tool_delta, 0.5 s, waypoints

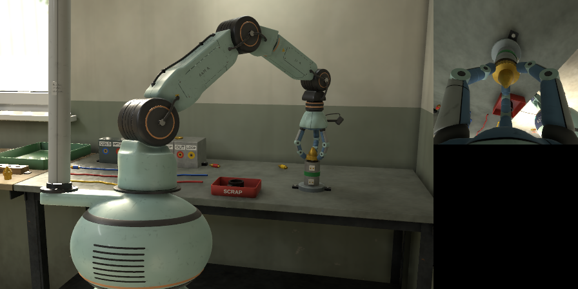R 324 302 1508, 0 100 1, -40 0 -92, 41, tips 0 -28 146, 25 14 146, -24 14 146. Base. Camera 422, 0 17 98, 100 0 0

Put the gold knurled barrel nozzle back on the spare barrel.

R499500497500500533485t500529486i466480477m533480477 B500500500
